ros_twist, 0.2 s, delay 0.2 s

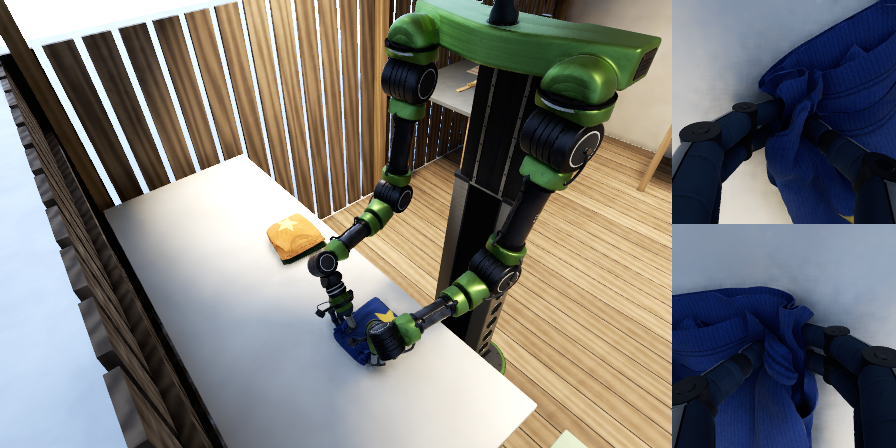R 467 -74 19, 0 9 -100, 0 -100 -9, 23, tips 0 -20 146, 12 20 147, -12 20 147. L 466 65 19, 0 -11 -99, -50 -86 9, 17, tips 0 22 146, 12 -11 147, -12 -14 147. Base. Camera 914 551 1134, -43 -61 -66, -79 62 -5

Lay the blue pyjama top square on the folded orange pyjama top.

right_twist: {linear: {x: -0.001, y: 0.005, z: 0.002}, angular: {x: 0.00, y: 0.00, z: 0.00}}
right_gripper: {position: 0.009}
right_thumb: {thumb_x: 0.000, thumb_y: -0.006, thumb_z: 0.002}
right_index: {index_x: 0.000, index_y: -0.013, index_z: 0.000}
right_middle: {middle_x: 0.000, middle_y: -0.013, middle_z: 0.000}
left_twist: {linear: {x: 0.001, y: -0.002, z: -0.001}, angular: {x: 0.00, y: 0.00, z: 0.00}}
left_gripper: {position: 0.000}
left_thumb: {thumb_x: 0.000, thumb_y: 0.000, thumb_z: 0.000}
left_index: {index_x: 0.000, index_y: 0.016, index_z: -0.001}
left_middle: {middle_x: 0.000, middle_y: 0.014, middle_z: -0.001}
cmd_vel: {linear: {x: 0.000, y: 0.000}, angular: {z: 0.00}}
